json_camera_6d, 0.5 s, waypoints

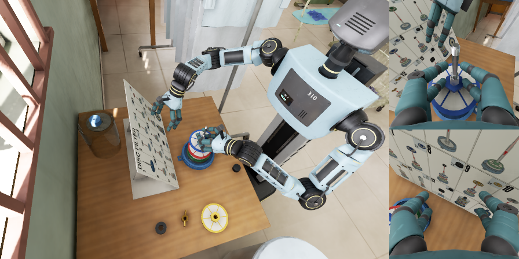R -132 -43 865, -43 74 52, -69 -64 34, 89, tips 19 -53 131, 19 52 131, -19 53 131, -19 -52 131. L 33 28 831, -69 -25 68, 68 -55 49, 19, tips 19 18 131, 19 -18 131, -19 -22 132, -19 22 132. Base. Camera 848, 13 -57 -81
{"right": {"position": [-0.132, -0.043, 0.865], "rotation": [-0.581, 0.217, -0.785, -0.691, -0.640, 0.335], "gripper": 0.089, "thumb": [0.019, -0.053, 0.131], "index": [0.019, 0.052, 0.131], "middle": [-0.019, 0.053, 0.131], "ring": [-0.019, -0.052, 0.131]}, "left": {"position": [0.033, 0.028, 0.831], "rotation": [-0.249, -0.796, -0.551, 0.676, -0.550, 0.490], "gripper": 0.019, "thumb": [0.019, 0.018, 0.131], "index": [0.019, -0.018, 0.131], "middle": [-0.019, -0.022, 0.132], "ring": [-0.019, 0.022, 0.132]}, "base": [0.000, 0.000, 0.000]}

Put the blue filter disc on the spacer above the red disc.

{"right": {"position": [-0.132, -0.043, 0.865], "rotation": [-0.581, 0.217, -0.784, -0.691, -0.640, 0.336], "gripper": 0.090, "thumb": [0.019, -0.053, 0.131], "index": [0.019, 0.053, 0.131], "middle": [-0.019, 0.053, 0.131], "ring": [-0.019, -0.053, 0.131]}, "left": {"position": [0.029, 0.043, 0.853], "rotation": [-0.250, -0.795, -0.553, 0.668, -0.555, 0.495], "gripper": 0.020, "thumb": [0.019, 0.018, 0.131], "index": [0.019, -0.018, 0.131], "middle": [-0.019, 0.012, 0.116], "ring": [-0.019, -0.013, 0.115]}, "base": [0.000, 0.000, 0.000]}
